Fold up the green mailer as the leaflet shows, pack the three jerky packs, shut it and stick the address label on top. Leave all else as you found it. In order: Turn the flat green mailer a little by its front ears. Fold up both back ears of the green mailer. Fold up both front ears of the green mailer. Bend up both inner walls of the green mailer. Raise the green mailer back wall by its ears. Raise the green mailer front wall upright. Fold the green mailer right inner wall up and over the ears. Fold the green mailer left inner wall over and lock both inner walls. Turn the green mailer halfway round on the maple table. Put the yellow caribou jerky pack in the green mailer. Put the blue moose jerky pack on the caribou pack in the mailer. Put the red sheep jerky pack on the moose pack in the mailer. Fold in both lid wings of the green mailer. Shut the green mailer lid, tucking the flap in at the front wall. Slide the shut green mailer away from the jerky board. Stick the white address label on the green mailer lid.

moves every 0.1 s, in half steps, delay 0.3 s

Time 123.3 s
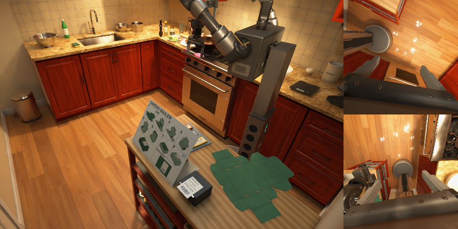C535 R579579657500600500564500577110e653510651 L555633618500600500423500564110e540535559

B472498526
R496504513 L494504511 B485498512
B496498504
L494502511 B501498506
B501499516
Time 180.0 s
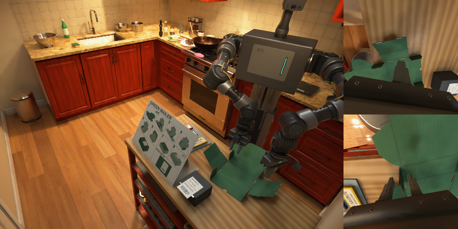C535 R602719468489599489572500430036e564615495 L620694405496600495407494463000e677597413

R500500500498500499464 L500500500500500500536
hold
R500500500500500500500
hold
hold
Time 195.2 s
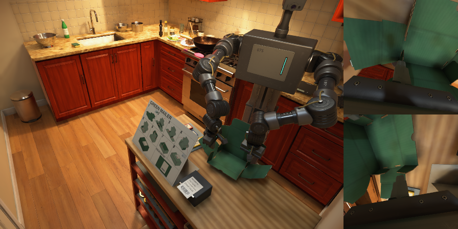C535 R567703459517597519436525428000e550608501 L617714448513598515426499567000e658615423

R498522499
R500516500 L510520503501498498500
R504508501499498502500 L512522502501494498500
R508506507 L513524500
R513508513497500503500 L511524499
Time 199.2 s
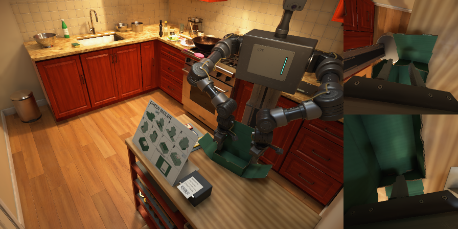C535 R580717471500600499435499424000e543617508 L624702441523594525431534436043e660605420

L522500490488426467500e497500501
L524500491488428465500e497504501
L526502490489426463500e500508500
L526502490489426463500e507512498
L525500489488426465500e513506494
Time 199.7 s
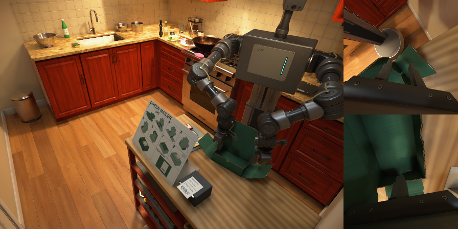C535 R580717471500600499435500424000e543617508 L630701438530590533497535406043e660603420

L526502490488426465500e521508492
L531506483491434470500e529506488
L540512473494444475500e537508485
L556522457500462487500e553512479
L565534448506480502500
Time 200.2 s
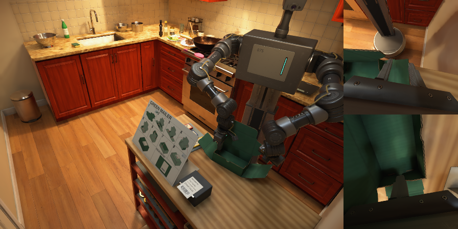C535 R580717471500600499435500424000e543617508 L637701436532583545564516425043e662605419

L548556461510488509500
L522570484509490511500
L499550502
L489518507501498503500
L484490511501498503500
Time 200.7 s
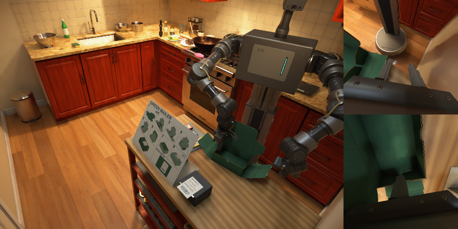C535 R580717471500600499435499424000e543617508 L650710427522580555582515445043e674611414

L480474515503496503500
L472466522507490511500
L464468532513486517500
L460476538517482520500
L458482539517484518500
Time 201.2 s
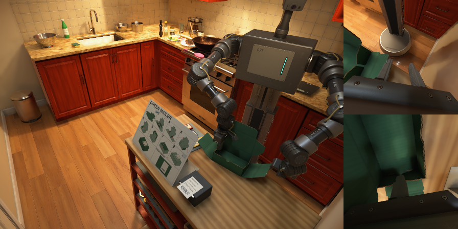C535 R580717471500600499435499424000e543617508 L646710431515579559584521450043e678614414

L456490538511490510500
L452494537
L455502536
L458506531
L469508524
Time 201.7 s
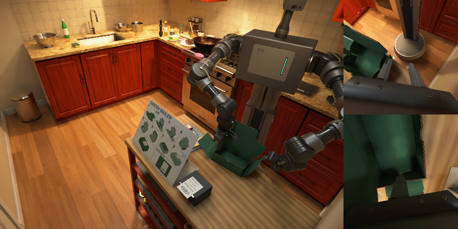C535 R580717471500600499435499424000e543617508 L637706440500574568585536461043e685616412

L477508518
L480510515
L480510515
L479512514
L479514514
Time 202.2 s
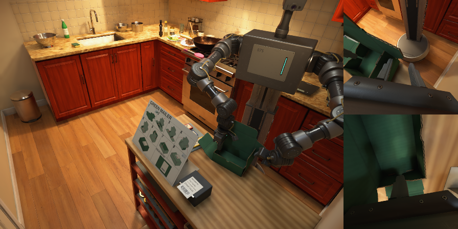C535 R580717471500600499435499424000e543617508 L628707446500574568585536462043e680619414

L476518515501496503500
L474520515503496505500
L473522512501498503500
L475522513497504497500
L480522510488512486500
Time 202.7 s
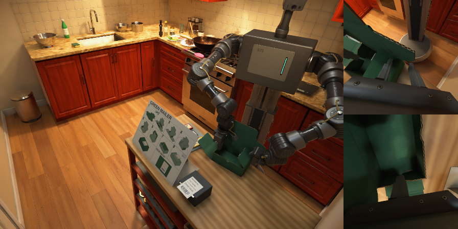C535 R580717471500600499435499424000e543617508 L624710451498573568585537463043e676623416

L485520508482518477500
L489520503479522474500e400474547
L495520496477524474500e397480557
L499518491477522474500
L501518490480518479500
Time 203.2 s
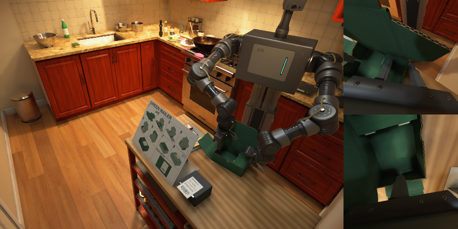C535 R580717471500600499435499424000e543617508 L619714453511578562584526453044e663624422

L506522489486514485500
L510526489489512488500
R497510501 L510528489
R497504501502498501500 L510526489
R496504501
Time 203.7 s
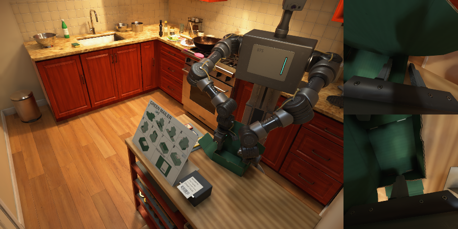C535 R580717471500600499435499424000e543617508 L619719452534582546578503438044e643622436

hold
L501502498
hold
R498504499
R498500499 L501504498
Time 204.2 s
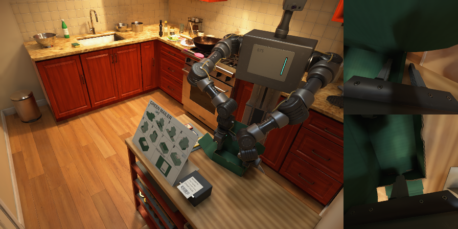C535 R580717471500600500436500423000e543617508 L620723450536582544577501436044e640625440

R498496499 L501508498
R498496499
hold
hold
hold
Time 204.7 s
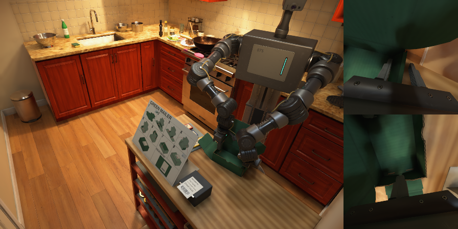C535 R580716471500600500436500423000e543617508 L620723450536582544577501436044e640625440

L502500501500500500464
hold
hold
hold
hold
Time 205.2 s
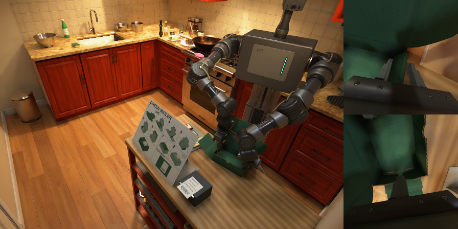C535 R580716471500600500436500423000e543616508 L621723450536582544577501436036e640626440

hold
hold
L500498500
hold
hold
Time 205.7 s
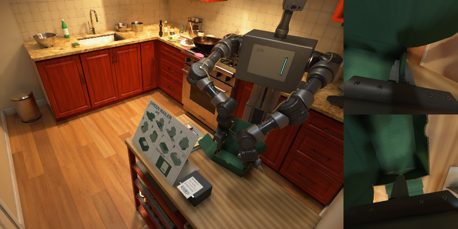C535 R580716471500600500436500423000e543616508 L621723450536582544577501436010e641625440

hold
L500506500501500498500
L500512500
L500518500503500499500
L500522500503500499500
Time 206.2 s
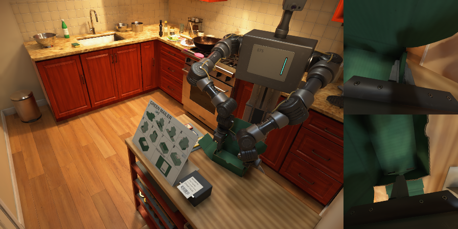C535 R580716471500600500436500423000e543616508 L621723450536582544577500436009e641625440

L500524500503500497500
L499524502
hold
hold
hold
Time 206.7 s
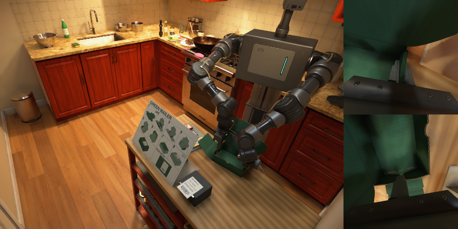C535 R580716472499600499436499423000e543616508 L620725449537582543576500436009e638628443

hold
hold
R497474501509516492540 L510512508508496494500
R493450508516536489540 L510506508506496496500
R487448519526558490540e489464501 L512502508
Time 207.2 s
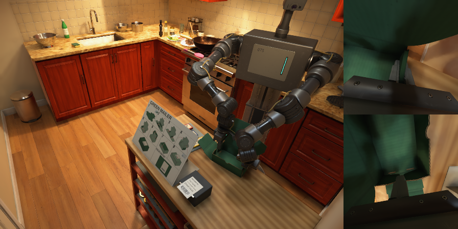C535 R580716471499600499436499423000e543617508 L619725449536584541576500435009e638628443

R483466532533570496539e501460492 L514498509
R481478540538578500500e502470494
R479486544540580500500e497482501 L513500506
R477492545540580500500e491494508
R476492543538580500500e484494511
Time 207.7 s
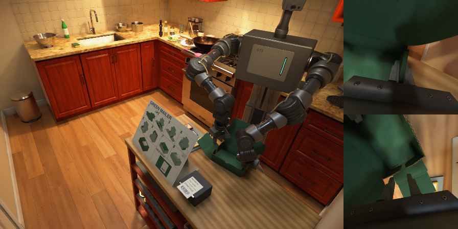C535 R577707477508598517410514459041e541610508 L619725449535584542576500436009e640627441

R476492543538580500500e475504524
R476492543538578500500
R472496548536572499500
R462504553528562499500
R443516559515542494500
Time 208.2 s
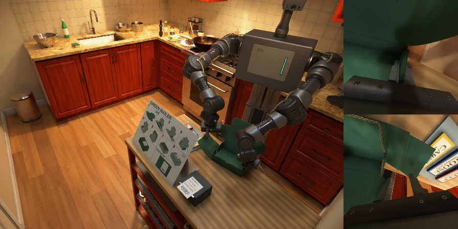C535 R571704488528589537407516534044e537608511 L620725449536583543577500436009e640627441

R431532564501522492500
R449556546493512489500
R481570521491510489500
R502552501
R511518491
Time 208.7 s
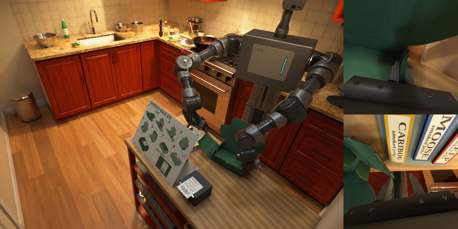C535 R558708502547581534429512570044e524615527 L620725449536583543577500436009e640627441

R515488486498500499500
R517472487497502497500
R514472488497504497500
R514476488497504497500
R525476481492508491500
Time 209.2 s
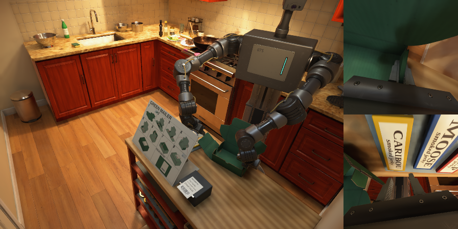C535 R560714502553580529433518572044e523621532 L620725449536583543577500436009e640627441

R537472472489514484500
R543476470485516480500
R547484467485516482500
R548490463491510489500
R546494462
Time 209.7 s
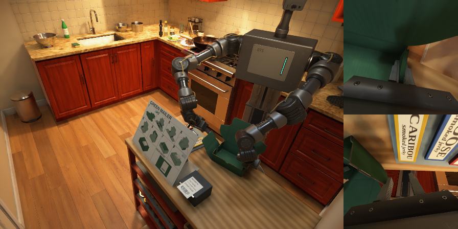C535 R567707496562576518442530576044e520621538 L620725449536583542577500436009e640627441

R544500462
R538506468
R529508476
R523508480e513502481
R518508483
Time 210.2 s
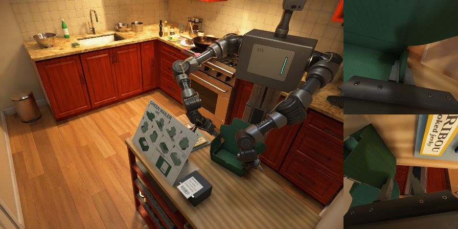C535 R577706488566574512447536577044e522625536 L620725449536583542577500436009e640627441

R518510483
R518512483
R520516483498502499500
R519518479497502497500
R520520477497504497500
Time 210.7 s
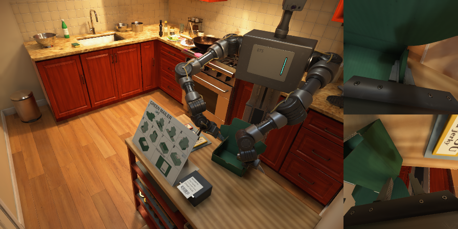C535 R583708484567574512447536577043e526626530 L620725449536583542577500436009e640627441

R520520477500502500500
R519522481504496506500 L507502504505500497500
R514522483510488514500
R509520486517482520500 L507502504
R502520492521478526500
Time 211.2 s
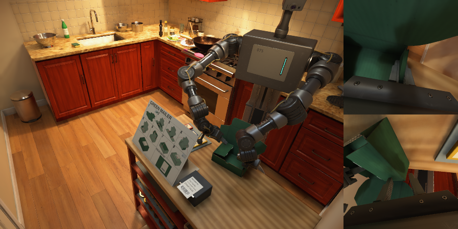C535 R588712479568573510448537577044e530630527 L620725449535584542577500436009e640627441

R499520496524476529500
R494518500522476528500
R491518501518480523500
R491520503513486517500
R488522505508490513500
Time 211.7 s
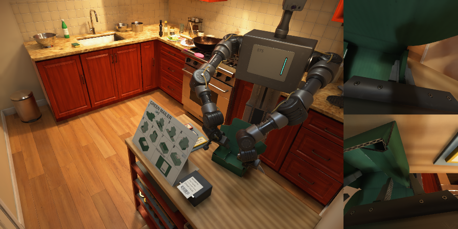C535 R589716476550580533430514570044e547626508 L620725449535584542577500436009e640627440

R487524508
R489524509
R492520506
R495514503
hold
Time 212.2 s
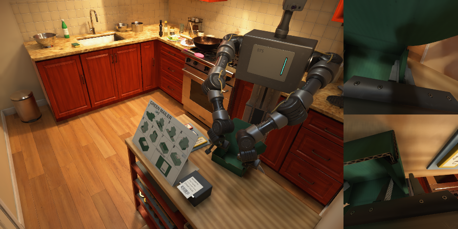C535 R587721478537582543423501564044e563627498 L620725449535583542577500436009e640627441

R500502500502500501500
hold
hold
R500502500500500500464
hold
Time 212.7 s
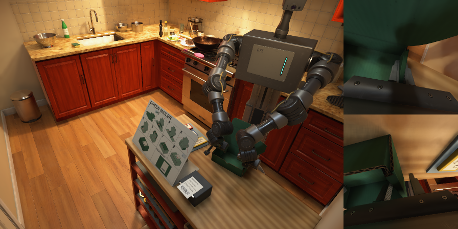C535 R586724478537582544423501564044e565629499 L620725449535583542577500436009e640627441

hold
hold
hold
R499500502
hold
R503498499
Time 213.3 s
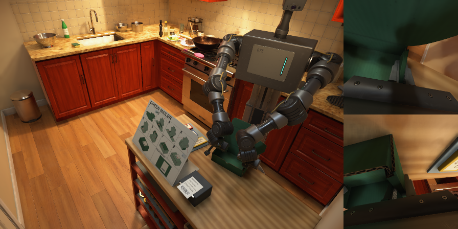C535 R586724478537582544423501564015e565629498 L620725449535583543577500436009e640627441

R503496499
hold
hold
hold
R500506500
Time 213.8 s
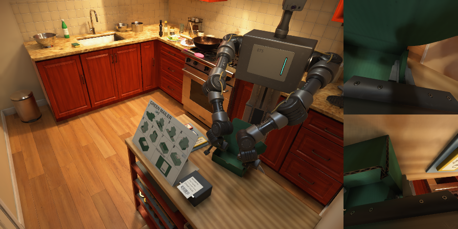C535 R586723478537582544423500564009e565629499 L620725449535583543577500436009e640627440

R500512500 L504506506
R500518500503500499500 L504510506
R501522498503500497500 L505514504
R501522498504498495500 L505514504
R501522498 L503516503
hold
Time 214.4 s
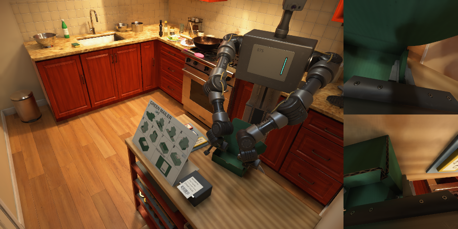C535 R586724479537582544423500564010e567629498 L620725449535584542577500436009e640627441

hold
hold
L505504504
L505494504
L505488504
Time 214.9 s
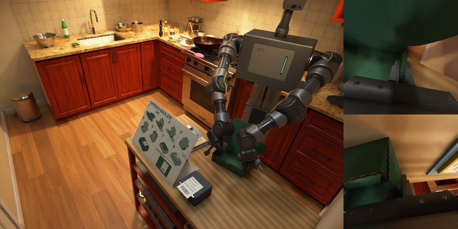C535 R585725478535583543423500564010e569631498 L620725450534584541577500436009e640628442

L503488505
L502492507
R510514516
hold
hold
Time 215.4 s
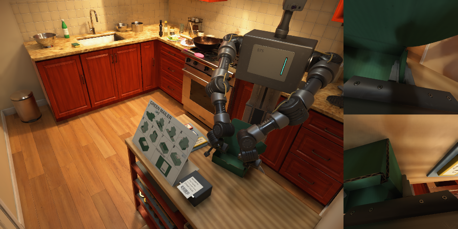C535 R585726476534584542422500562010e569630497 L620724449535583543577500437009e641626440

L501500504504502499504
hold
hold
hold
hold
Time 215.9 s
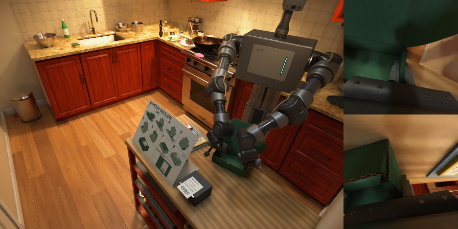C535 R585726476534584542422501562010e569630497 L621723450536583543577500437014e640626440

hold
L497502497501500498493
hold
hold
hold
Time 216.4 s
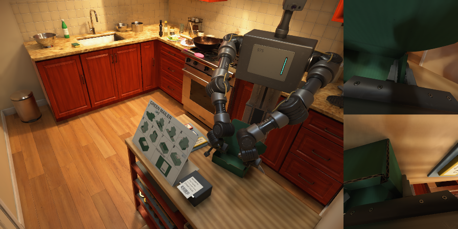C535 R585726476534584542422500563010e569631497 L621723450536582544577500436014e641626440

L493502502
hold
hold
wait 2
Le499486497
hold
